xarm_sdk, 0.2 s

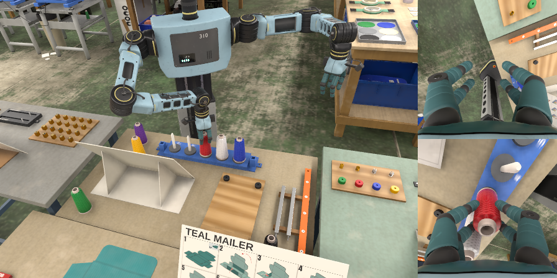R 268 -21 119, -1 0 -100, -100 4 1, 24, tips 19 -20 130, 19 20 130, -19 18 130, -19 -19 130. L 399 475 353, 0 0 -100, 62 -78 0, 48, tips 19 32 131, 19 -32 131, -19 -32 131, -19 32 131. Base. Camera 1283 -170 968, -76 13 -64, 22 97 -7
right.set_servo_cartesian([268.2, -21.0, 119.2, 179.6, 0.0, -92.1])
right.set_gripper_position(182)
right.move_thumb(19.2, -20.0, 130.0)
right.move_index(18.6, 20.1, 130.3)
right.move_middle(-18.6, 17.7, 130.4)
right.move_ring(-18.6, -18.7, 130.4)
left.set_servo_cartesian([398.8, 475.2, 353.1, -179.9, 0.0, 38.3])
left.set_gripper_position(367)
left.move_thumb(18.8, 32.1, 131.2)
left.move_index(18.6, -32.4, 130.9)
left.move_middle(-18.6, -31.9, 131.3)
left.move_ring(-18.6, 32.3, 131.3)
base.move(0.0, 0.0, 0.0)

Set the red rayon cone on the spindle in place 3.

right.set_servo_cartesian([268.2, -20.8, 117.9, 179.5, -0.1, -92.6])
right.set_gripper_position(189)
right.move_thumb(19.2, -22.1, 130.0)
right.move_index(18.6, 22.2, 130.3)
right.move_middle(-18.6, 19.8, 130.4)
right.move_ring(-18.6, -20.7, 130.5)
left.set_servo_cartesian([398.8, 475.3, 353.1, -179.9, 0.0, 38.3])
left.set_gripper_position(365)
left.move_thumb(18.3, 32.7, 131.0)
left.move_index(18.6, -31.8, 130.7)
left.move_middle(-18.6, -31.6, 131.2)
left.move_ring(-18.6, 32.0, 131.2)
